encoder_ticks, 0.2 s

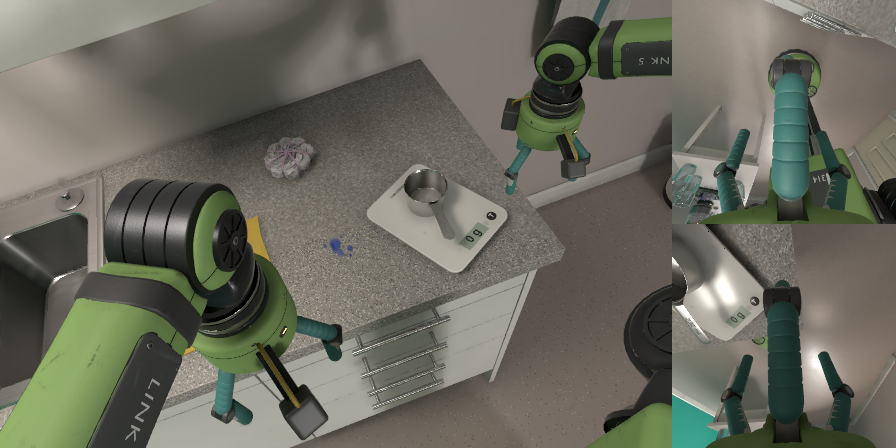R joints 49 118 -66 109 -76 72 -163, 248 -554 129, 0 0 -100, -42 -91 0, 102. L joints 127 1 -100 80 -52 88 -105, 407 -75 307, 0 0 -100, 0 -100 0, 102. Torso joints 800. Camera 223 4 748, 38 -46 -81, -88 -45 -16
2607,3396,1298,3287,1181,2868,194,102,3495,2057,907,2959,1458,3053,857,102,800

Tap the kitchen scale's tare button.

done
